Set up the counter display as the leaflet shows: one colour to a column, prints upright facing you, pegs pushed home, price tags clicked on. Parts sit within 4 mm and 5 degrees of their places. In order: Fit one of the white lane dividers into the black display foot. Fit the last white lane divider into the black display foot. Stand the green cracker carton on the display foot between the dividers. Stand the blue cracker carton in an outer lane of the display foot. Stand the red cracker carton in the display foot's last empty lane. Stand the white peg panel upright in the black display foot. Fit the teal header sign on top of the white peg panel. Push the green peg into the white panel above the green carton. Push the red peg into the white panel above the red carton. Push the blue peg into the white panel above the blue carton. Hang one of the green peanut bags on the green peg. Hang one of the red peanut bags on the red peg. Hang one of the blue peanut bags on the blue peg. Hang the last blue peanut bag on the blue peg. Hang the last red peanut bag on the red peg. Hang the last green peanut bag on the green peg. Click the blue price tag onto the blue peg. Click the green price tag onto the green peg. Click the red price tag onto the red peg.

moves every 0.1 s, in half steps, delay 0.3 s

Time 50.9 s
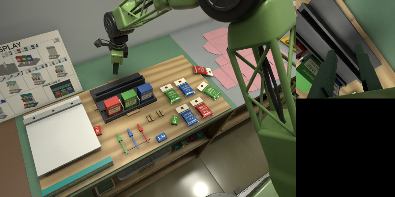C555 R470672410490599497496503600032e541541345

R498508525503508493500
R500504512
hold
hold
hold
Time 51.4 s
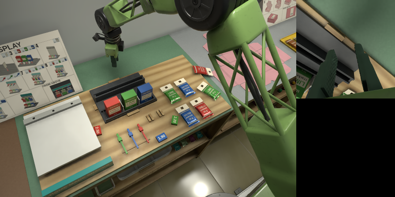C555 R469675421500600500508500600032e536549351

B500497505
B499490516
B498481530
B497472543
R500500500 B495465554
B493460563
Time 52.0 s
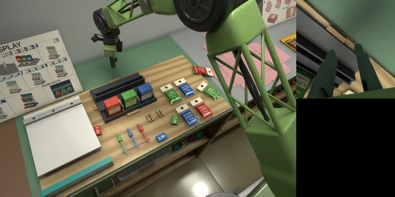C555 R466675417500600500504500600032e534549348

B490456569
B487454572
B484454574
B482456572
B481459568
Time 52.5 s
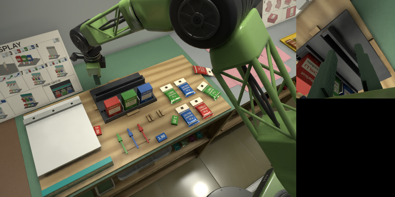C555 R450675384500600500482500598032e533549332

B481465562
B482471553
B485478542
R500500500500500500500 B489485530
B494492517
